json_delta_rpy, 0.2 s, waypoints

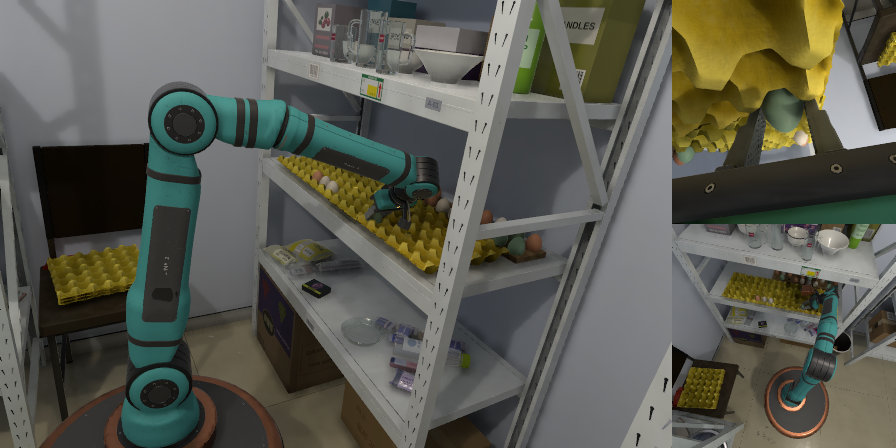R 285 -556 952, 68 19 -71, -27 96 0, 40. Base. Camera -827 -140 1410, 89 -24 -39, -22 -97 10

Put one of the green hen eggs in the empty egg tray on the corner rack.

{"arm": {"position": {"x": 0.1, "y": -0.3, "z": 1.4}, "rotation": {"roll": -0.1, "pitch": 0.0, "yaw": -0.3}, "grip": 0.52}, "base": {"forward": -0.2, "left": 0.0, "turn_left": 0.0}}
